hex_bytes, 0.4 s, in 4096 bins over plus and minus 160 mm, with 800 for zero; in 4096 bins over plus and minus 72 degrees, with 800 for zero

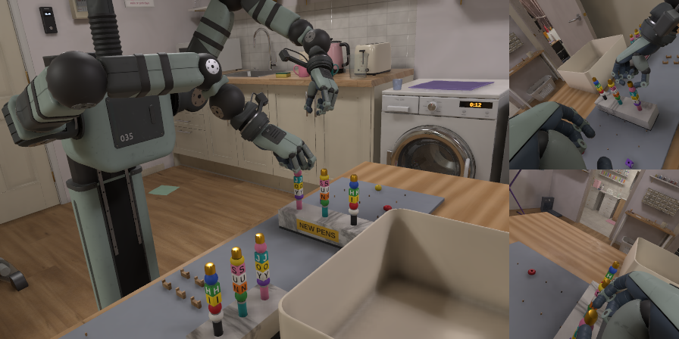R 72 267 769, 32 89 31, 74 -3 -68, 14, tips 14 21 91, 14 58 91, 5 37 61, -8 34 55. L 128 192 938, -32 94 -13, -39 -1 92, 16, tips 14 -19 91, 14 -59 91, 5 -37 62, -9 -34 55. Base. Camera 410, -3 32 95, 100 8 0

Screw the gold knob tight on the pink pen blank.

7D87F87BF800800800D58800800800800800800800800800800800800800800800800800800CA9800800800800800800800800800800800800800800800
